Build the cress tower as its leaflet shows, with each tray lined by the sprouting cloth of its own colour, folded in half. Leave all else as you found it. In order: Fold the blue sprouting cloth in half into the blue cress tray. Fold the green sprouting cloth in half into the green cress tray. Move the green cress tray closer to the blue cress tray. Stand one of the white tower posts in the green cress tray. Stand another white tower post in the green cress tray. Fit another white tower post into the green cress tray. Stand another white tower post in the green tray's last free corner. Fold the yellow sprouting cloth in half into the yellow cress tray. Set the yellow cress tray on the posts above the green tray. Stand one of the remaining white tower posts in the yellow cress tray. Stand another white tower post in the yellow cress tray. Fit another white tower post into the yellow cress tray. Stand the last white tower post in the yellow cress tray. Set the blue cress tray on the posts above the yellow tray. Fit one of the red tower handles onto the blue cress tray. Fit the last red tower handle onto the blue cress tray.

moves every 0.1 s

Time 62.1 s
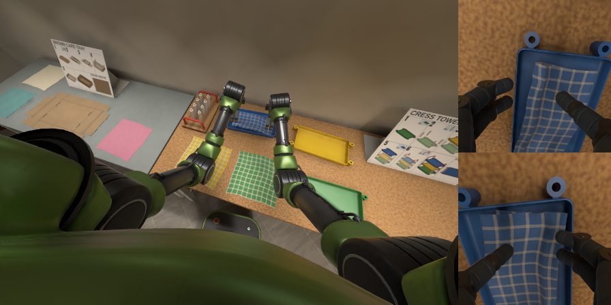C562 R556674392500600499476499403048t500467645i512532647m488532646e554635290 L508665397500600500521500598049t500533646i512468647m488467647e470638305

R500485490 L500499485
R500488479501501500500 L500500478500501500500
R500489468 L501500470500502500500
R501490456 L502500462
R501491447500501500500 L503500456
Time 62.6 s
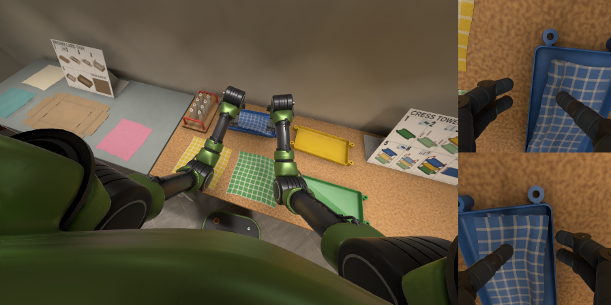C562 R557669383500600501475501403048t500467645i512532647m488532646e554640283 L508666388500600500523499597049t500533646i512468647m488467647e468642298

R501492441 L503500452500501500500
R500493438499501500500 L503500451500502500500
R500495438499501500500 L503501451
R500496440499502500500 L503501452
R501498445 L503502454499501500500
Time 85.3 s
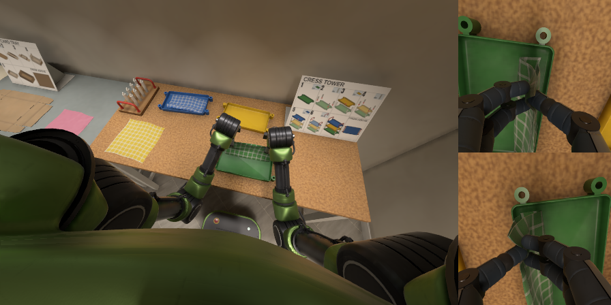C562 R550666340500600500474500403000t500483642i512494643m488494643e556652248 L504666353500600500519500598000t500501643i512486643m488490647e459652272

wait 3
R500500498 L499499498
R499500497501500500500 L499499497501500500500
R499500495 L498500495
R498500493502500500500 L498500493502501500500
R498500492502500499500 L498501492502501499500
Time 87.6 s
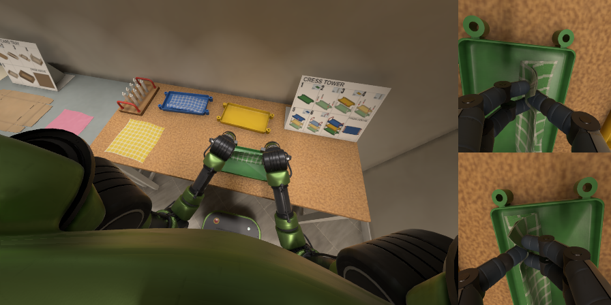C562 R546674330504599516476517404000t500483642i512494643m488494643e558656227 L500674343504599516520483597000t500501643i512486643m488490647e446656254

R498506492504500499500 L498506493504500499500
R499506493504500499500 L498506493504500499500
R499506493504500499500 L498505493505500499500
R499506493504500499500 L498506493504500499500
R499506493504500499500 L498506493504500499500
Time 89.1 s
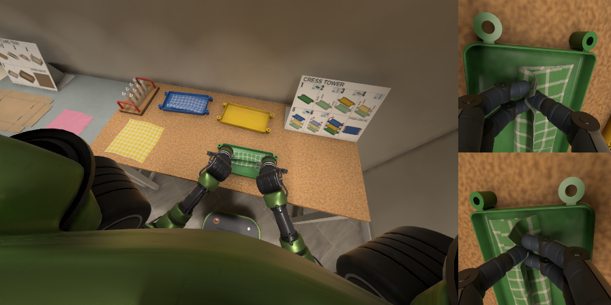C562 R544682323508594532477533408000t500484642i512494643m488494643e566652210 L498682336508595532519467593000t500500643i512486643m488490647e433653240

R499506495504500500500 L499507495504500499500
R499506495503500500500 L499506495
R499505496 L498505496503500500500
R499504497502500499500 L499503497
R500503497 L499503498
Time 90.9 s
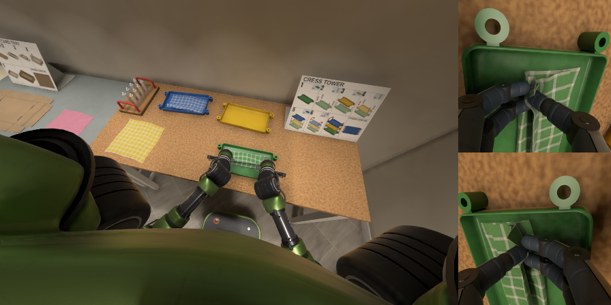C562 R544687322509593536478537410000t500484642i512494643m488494643e568651207 L498687335508593536519463591000t500500643i512486643m488490647e430652238

R501501503 L501501504
R501501504 L501501504
R501500504 L501501505
R501500504 L501501505
R501500504 L501501505
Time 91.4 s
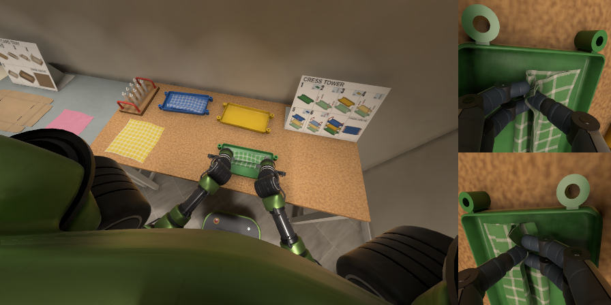C562 R545687324509593536478537410000t500484642i512494643m488494643e567652208 L498687337508593536519463591000t500500643i512486643m488490647e431652239

R501500504 L500500504
L500500503
L500500502
hold
hold
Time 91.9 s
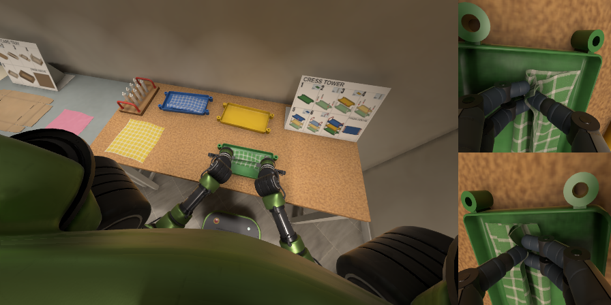C562 R545687325509593536478537410000t500484642i512494643m488494643e566652209 L499687338508593536519463591000t500500643i512486643m488490647e433653240

hold
R501498500 L500498500
R501497501 L500497500
R501494501499500501500 L500495501499500500500
R500493501498500501500 L500493502498500500500
R500491502497500501500 L500491503497500500500
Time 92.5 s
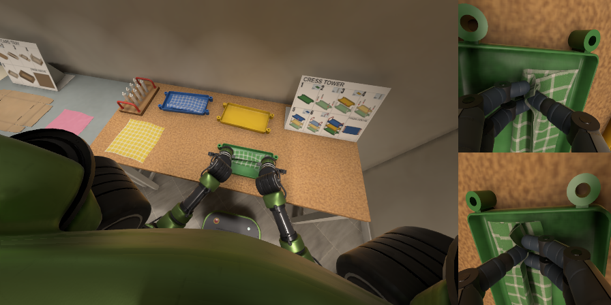C562 R545686326508593535477536409000t500484642i512494643m488494643e566652210 L499686339508593535519464591000t500500643i512486643m488490647e433653240

R500490502496500501500 L501489503496500501500
R501488503495500501500 L501487504495499501500
R501486504495500501500 L501486505495499501500
R502486505495500501500 L501486506495499501500
R501486505495500501500 L501486506495500501500
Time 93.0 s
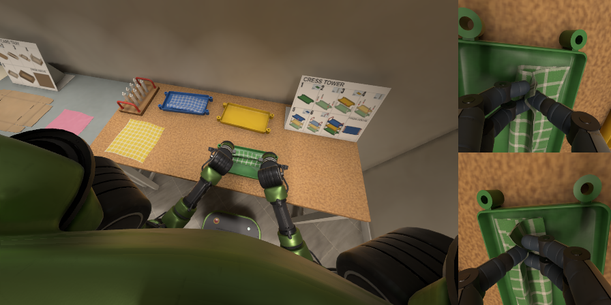C562 R545682327507595529477530407000t500484642i512494643m488494643e563654214 L499682341507595529518470594000t500500643i512486643m488490647e438654244

R501486506495500501500 L502486506494500502500
R501486506494500501500 L501487506494500502500
R502487507494500502500 L501487507494500502500
R502488507494500502500 L502488507495500501500
R502488507495500501500 L502488507495500501500
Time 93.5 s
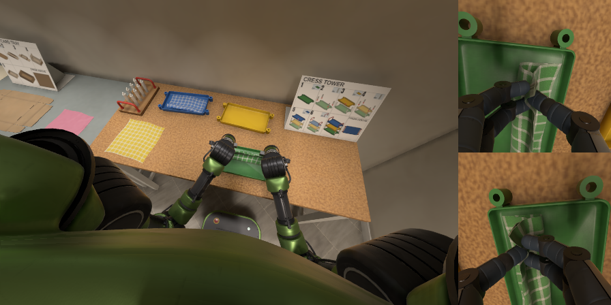C562 R546676330505598521476521405000t500483642i512494643m488494643e560655222 L500676344505598521519478596000t500500643i512486643m488490647e444655250

R502488507495500501500 L502488508495500501500
R502488508495500501500 L501488508494500502500
R503489508494500501500 L502489509494500502500
R503490509494500501500 L502489509494500501500
R503490510494501501500 L502490510495500501500
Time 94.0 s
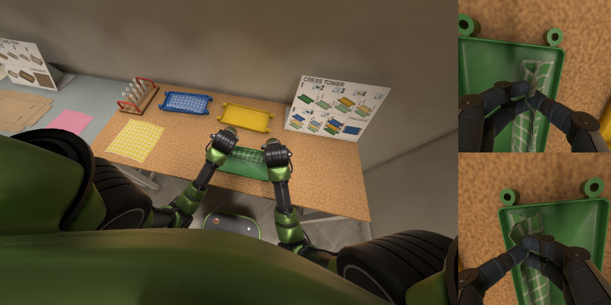C562 R547672333503599513476514404000t500483642i512494643m488494643e557656231 L501672347503599513519487597000t500500643i512486643m488490647e450656258

R502490511495501501500 L502490510495500501500
R503490511496500501500 L503491511496500501500
R503492511496500501500 L502492511496500501500
R503493510497500501500 L502493511497500501500
R502494509497500501500 L502494510497500501500
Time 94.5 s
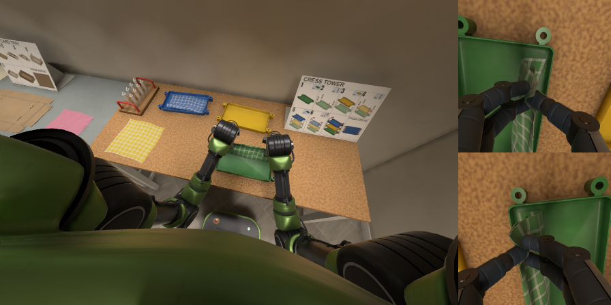C562 R549667338502600507475508403000t500483642i512494643m488494643e556653241 L503667352502600507520492598000t500500643i512486643m488490647e456653267

R502495508 L502496508
R502496506 L502496507
R501497505499500500500 L501497505499500500500
hold
hold
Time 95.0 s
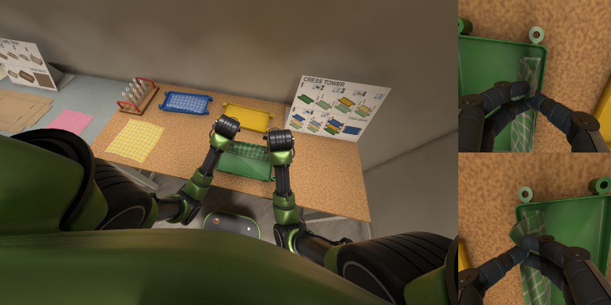C562 R550666340501600506475506403000t500483642i512494643m488494643e556653246 L504666355501600505520494598000t500500643i512486643m488490647e459652271

hold
hold
hold
hold
hold
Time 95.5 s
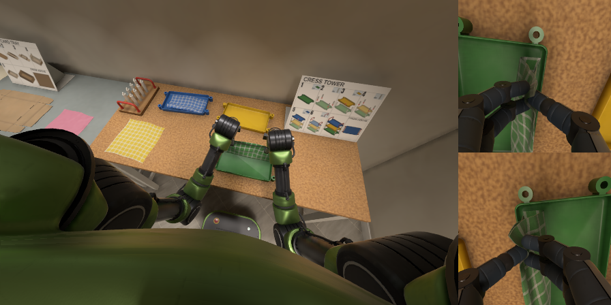C562 R550666341501600505475506403000t500483642i512494643m488494643e556653246 L504666355502600505520495598000t500500643i512486643m488490647e459652271

hold
hold
hold
hold
hold
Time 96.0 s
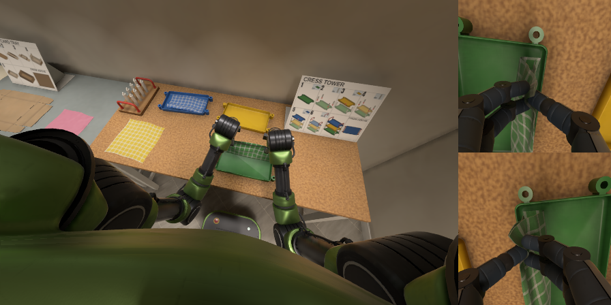C562 R550666341501600505475506403000t500483642i512494643m488494643e556653246 L504666355502600505520495598000t500500643i512486643m488490647e459652271

hold
R500500499 L500500499
R500501498 L500501499
R500503498501500500500 L499503498501500500500
R500504497502500500500 L499504498502500500500
R499505496 L499506497
R499506495503500499500 L499506496503500499500
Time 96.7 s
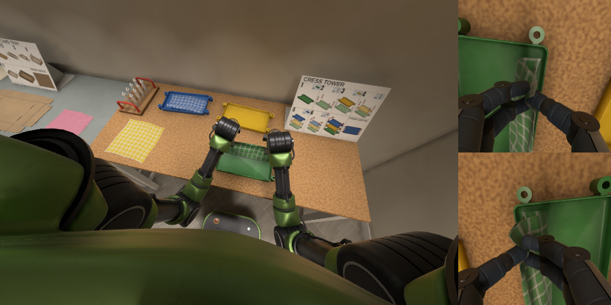C562 R550667340501600507475507403000t500483642i512494643m488494643e556653244 L504667354502600507520493598000t500500643i512486643m488490647e458653270

R499507494503500499500 L499507495503500499500
R499508493504500499500 L498508494504500499500
R498508492504500499500 L498508493504500499500
R498507492504500499500 L498507492504500499500
R498507491504500499500 L498507490504500499500
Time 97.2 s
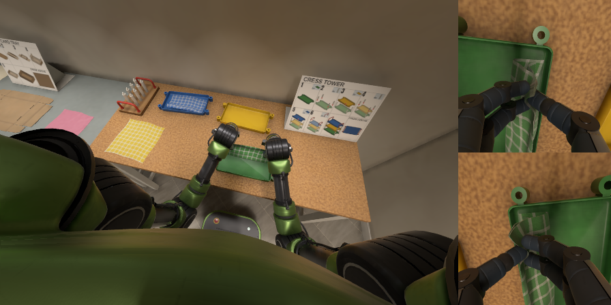C562 R549670338503599512476512404000t500483642i512494643m488494643e557654237 L504671352503599512520488597000t500500643i512486643m488490647e454653264

R498507491 L497506490504500499500
R498507491504500499500 L497507490504500499500
R498506491 L497506490
R498507491504501499500 L498507491503500499500
R498506492504500499500 L498506491504500499500
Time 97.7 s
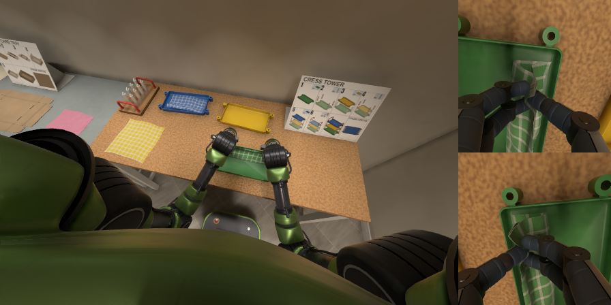C562 R547675335504599516476517404000t500483642i512494643m488494643e558656231 L501675349504599516519483597000t500500643i512486643m488490647e449656257

R499507492504500499500 L498506492504500499500
R499506493504500499500 L498506492504500499500
R499506492504500499500 L498506492504500499500
R499505493504500499500 L498506493504500500500
R498506493504500500500 L498506493504500499500
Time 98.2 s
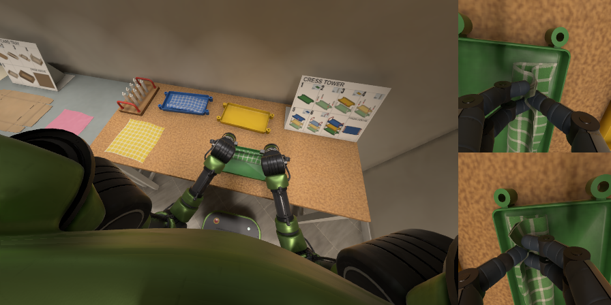C562 R546678332505597522477522405000t500483642i512494643m488494643e559655224 L500678346505597522519478596000t500500643i512486643m488490647e445656252

R498506493504500500500 L498506493504500499500
R498506493504500499500 L498506493504500499500
R499506493504500499500 L498506493504500499500
R499506493504500499500 L498506493
R499506493504500499500 L498506492503500499500
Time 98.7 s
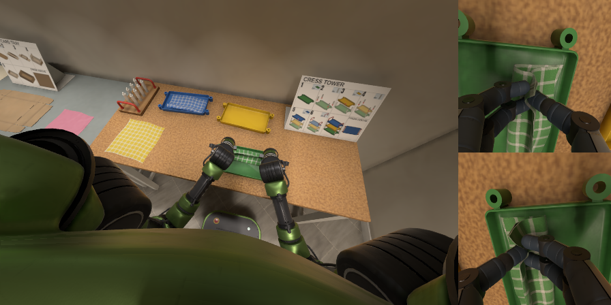C562 R546681330506596527477528407000t500484642i512494643m488494643e561654218 L500681343506596527519472594000t500500643i512486643m488490647e441655247

R498506493 L498506492504500499500
R498507493504500499500 L498507493504500499500
R498507493 L498507493504500499500
R499507493504500499500 L498507494504500499500
R499506493504500499500 L498507493504500499500
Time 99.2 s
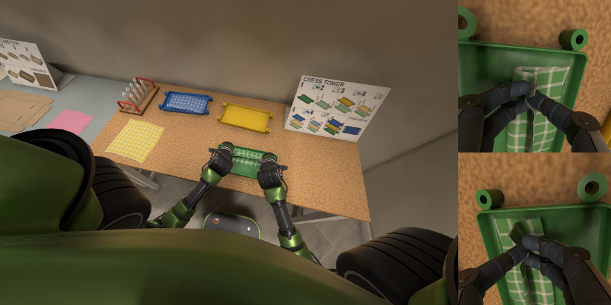C562 R545683327507595532477533408000t500484642i512494643m488494643e563653214 L499683341508594532518467593000t500500643i512486643m488490647e437654243

R499506493504500499500 L498506494504500499500
R499506494504500499500 L498506493504500499500
R499506494504500499500 L498505494504500500500
R499505495504500499500 L499505495504500499500
R499504495 L499504495m500528485
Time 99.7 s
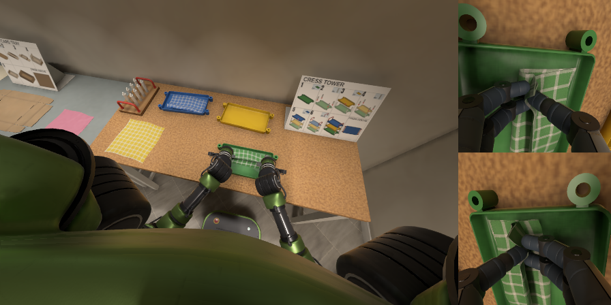C562 R545686325508592537478538410000t500484642i512494643m488494643e566652209 L499686339509592537518462591000t500500643i512486643m488490647e433653240

R499503496503501500500 L499503496503500499500
R499503497 L499503497
R499502497502500500500 L499502498502500500500
L499502498
hold
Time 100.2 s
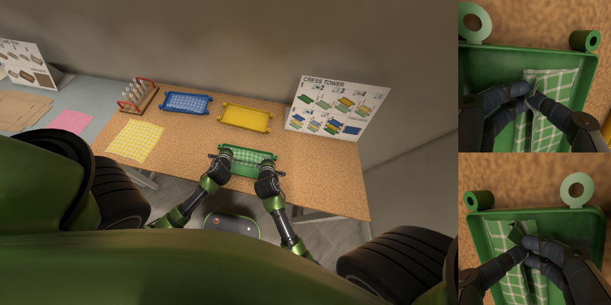C562 R545687324509592539478540411000t500484642i512494643m488494643e568651207 L499687338509591539518460590000t500500643i512486643m488490647e431652239

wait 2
Lt500475482m500527486
Rt500517493i500493494m500493494 Lt500485490i500509497m500518491
Rt500503500i500513501m500514501 Lt500507499i500498501m500500497
Rt500493503i500527503m500528503 Lt500523502i500491503m500488499
Rt500489504i500528503m500527503 Lt500526503i500489503m500485500
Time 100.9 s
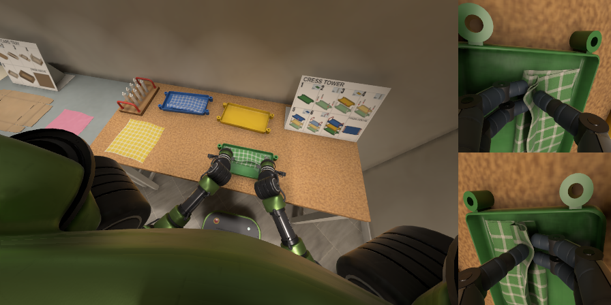C562 R545687324509592539478540411011t500482643i512510645m488510645e568651207 L498687338509591539518460590011t500512644i512482645m488486645e431652238

Ri500522503m500522503 Lt500521503i500491503m500485502
Ri500510501m500509501 Lt500508501i500496501m500493501
Ri500503500
Lt500499500
Ri500499500
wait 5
R500498500 L500498499
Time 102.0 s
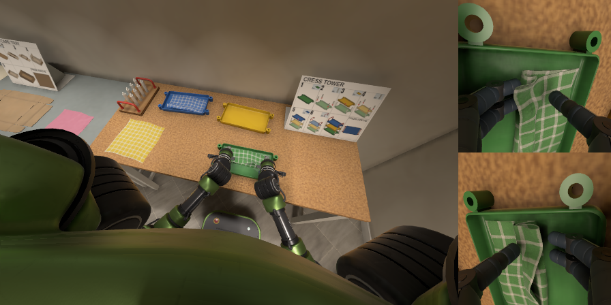C562 R545687324509591539478540411032t500475645i512524646m488524647e568651207 L498687338509591539518460590032t500525645i512476647m488477646e431652238

R500496500499500500500 L500496499498500500500
R500493500497500501500 L500493499497500501500
R500491500495500501500 L500490499495500501500
R500489501493501501500 L500488499494500502500
R500487502492500502500 L499487499492500502500
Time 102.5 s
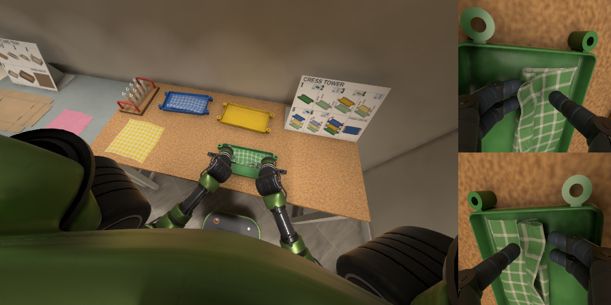C562 R545684325508594534477535409032t500475645i512524646m488524647e566652209 L498684338508594534518465592032t500525645i512476647m488476646e433653240

R500487503491500502500 L500487500491500502500
R500487503491500502500 L500487500491500502500
R499489504491500502500 L500489501491501502500
R500490504491500502500 L500491501491501502500
R500492506491500502500 L500492503491500502500
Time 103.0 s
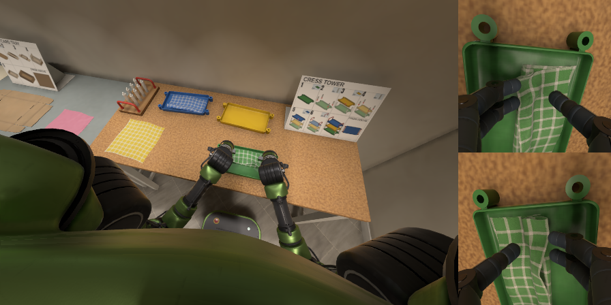C562 R545680326505597522476523406032t500475645i512524646m488524647e562654217 L498680338505597522520477595032t500525645i512476647m488476646e438654245

R500493507491500502500 L501493504491500502500
R500494509491500502500 L502493507491500503500
R501494511491500502500 L502494509491500503500
R501494513491500502500 L503494511491500502500
R501495514491500502500 L503495512491500502500
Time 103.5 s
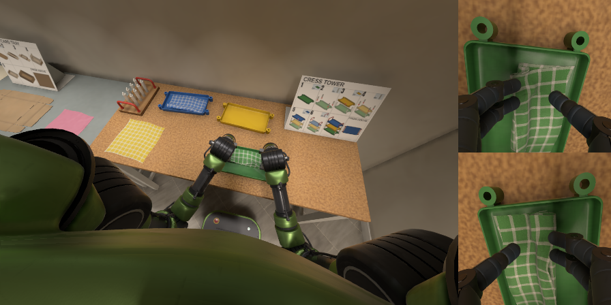C562 R545678329503599511476511404032t500475645i512524646m488524647e558656228 L499678340502599511520489597032t500525645i512476647m488476646e446656253

R501496513492500502500 L503496511492500502500
R501496512493500502500 L502497510493500502500
R501497510495500501500 L502498508494500501500
R500498507496500501500 L501498506496500501500
hold
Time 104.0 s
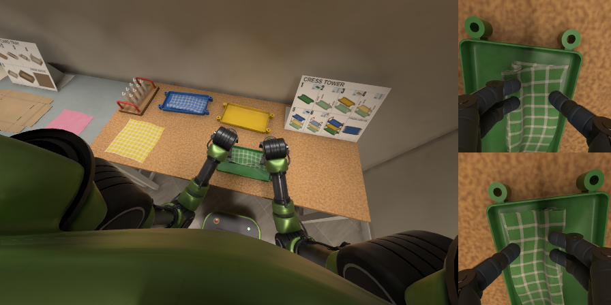C562 R547675334500600501475501403032t500475645i512524646m488524647e557654239 L501675345500600501521499598032t500525645i512476647m488476646e453654262

R500499501 L500499501
hold
hold
R500501501t500505500i500496500m500495500 L501501500t500495500i500505500m500505500
R500503503 L501502502
R500505505t500505500i500496500m500495500 L501505505t500495500i500505500
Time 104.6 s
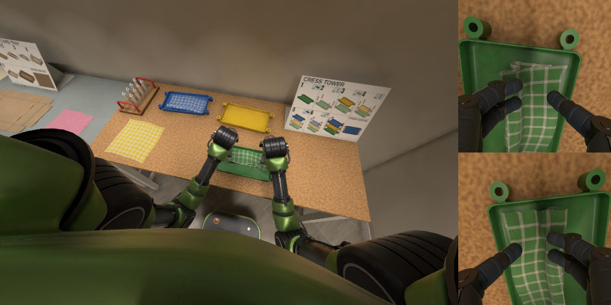C562 R545677335500600500476500403026t500478646i512521646m488521647e556656240 L500677345500600500520500598026t500522645i512479647m488479647e452656262

R500507506t500504500i500496500m500495500 L501507506t500498500i500501500
R500508507t500504499m500497499 L501509507t500492497i500506498m500506498
R500510507t500512495i500491497m500491497 L502510506t500498500i500503500m500503500
R500511505t500503499i500498499m500498499 L502511505t500493498i500506499m500505499
R500511504t500508497i500494498m500493498 L501512503t500502501i500500501m500500501
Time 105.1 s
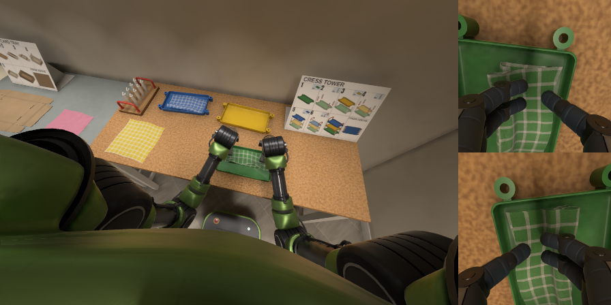C562 R547679338500600500475500403009t500488643i512514645m488513645e556653241 L502679349500600500521500598015t500516644i512484646m488484646e454653264

R500512502t500498502i500501501m500501501 L500512502t500495498i500504499m500504499
R500512501t500495503i500502502m500503502 L500513501t500503502i500498501m500499501
R500513500t500493503 L500512500
R500512500 L500512500t500504502
R500510500i500501500 L500510500
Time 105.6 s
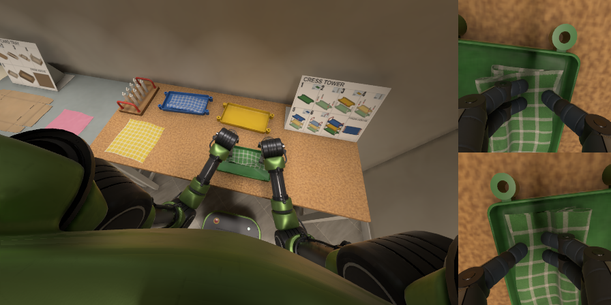C562 R547683339500600500475500403015t500483646i512516647m488516647e557653240 L503683349500600500521500598015t500517646i512484647m488485646e454654263

R500508500 L500508500m500499500
R500505499 L500504499
R500502497 L499502497
R499500496 L499500496
R499499495 L499499495
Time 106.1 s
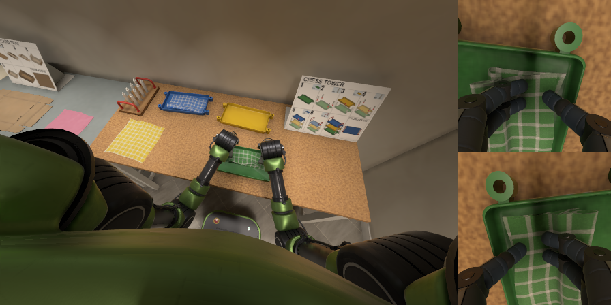C562 R547686339500600500475500403017t500482646i512516646m488516647e557654239 L502686349500600500521500598017t500518646i512484647m488484647e453654262

R498500494 L499499494
R498500492 L498500493
R498500492 L498500492
R498499491 L498500491
R498499492 L498499491
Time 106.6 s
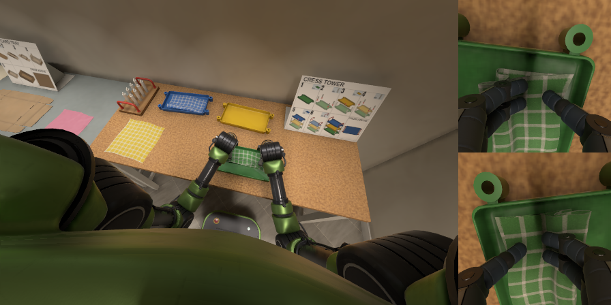C562 R546686336500600500475500403017t500482646i512516646m488516647e557654237 L502686347500600500521500598017t500518646i512484647m488484647e452654260

R498499491 L498499491
R498500491 L498499492
R498500491 L498500492
R498500492 L498500492
R498499492 L498500491
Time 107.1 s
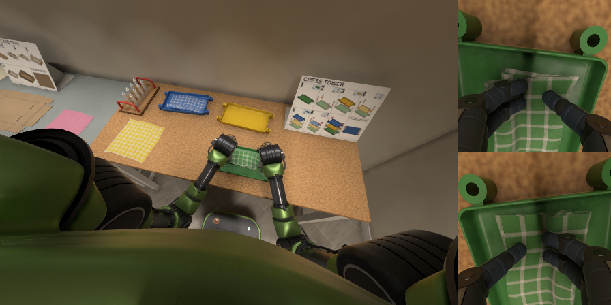C562 R544688333500600500476500403017t500482646i512516646m488516647e557656234 L500688343500600500520500598017t500518646i512484647m488484647e449656257

R498499492 L498500491
R498500492 L498500491
R498500492 L498499492
R499500493 L498499493
R499499495 L499499495
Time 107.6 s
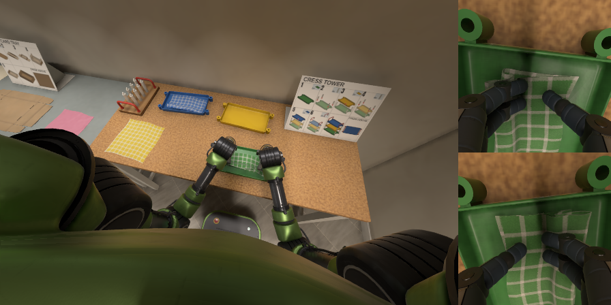C562 R543688330500600500476500403017t500482646i512516646m488516647e557656232 L499688340500600500520500598017t500518646i512484647m488484647e447656255

R499499496 L499500496
hold
hold
hold
R500499499t500496500i500504500m500504500 L500498499t500504500i500496500m500496500
R500497499t500492500i500508500m500509500 L500496499t500508500i500492500m500492500
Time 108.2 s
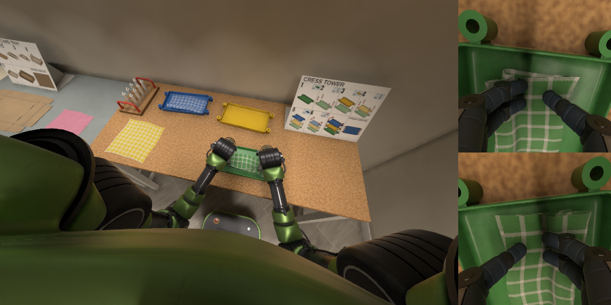C562 R543688329500600500476500403018t500481646i512517646m488517647e557656231 L499688339500600500520500598018t500518646i512483647m488483647e447656254

R501495499m500508500 L500494500
R501493499 L500493501
R501493500 L501493502
L501495502
R501497501 L501497503499500500500
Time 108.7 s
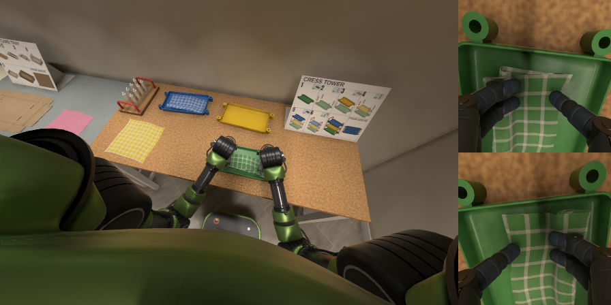C562 R543686329500600500476500403033t500474646i512524646m488524647e557656232 L499686340500600500520500598033t500526646i512476647m488476647e448656255

R502498501499500500500 L501498504
R503498501499499500500 L502499505499501500500
R503499502 L502499505
L502500504
hold
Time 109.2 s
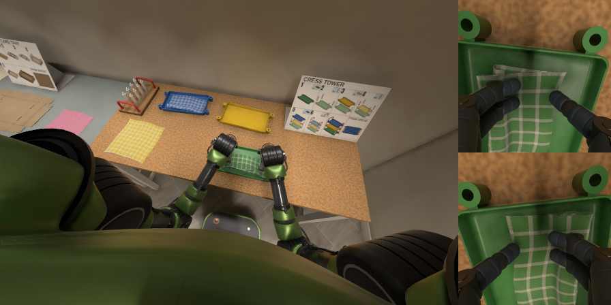C562 R544686330500600499476499403033t500474646i512524646m488524647e557656233 L499686342500600499521501598033t500526646i512476647m488476647e449656257

R500501500 L500501501499500500500
R500502499 L500502500
R500504499 L500504500
R500505499 L500505499
R500506499 L500506499
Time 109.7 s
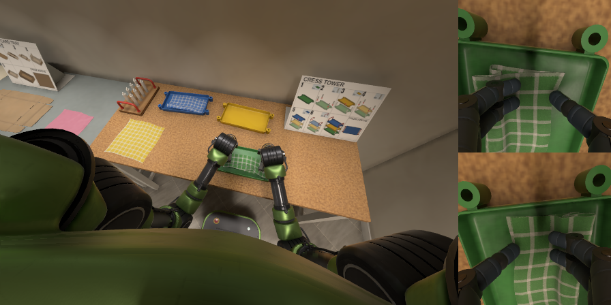C562 R544687330500600499476499403033t500474646i512524646m488524647e557656232 L500687343500600498521502598033t500526646i512476647m488476647e450656258

R500506499 L499506498
R500506499 L499506499
L500504499
hold
R500502499
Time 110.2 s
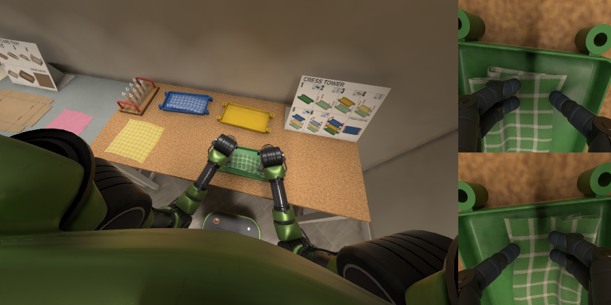C562 R544689330500600499476499403033t500474646i512524646m488524647e557656232 L500689342500600498521502598033t500525646i512476647m488476647e449656257

hold
Ri500501500 Li500499500
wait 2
Rt500505500i500496500m500495500 L500501499t500495500i500505500m500505500
hold
R499501499499500500500t500505500m500495500 Lt500495500m500505500
Rt500505500i500496500m500495500 Lt500495500i500505500m500505500
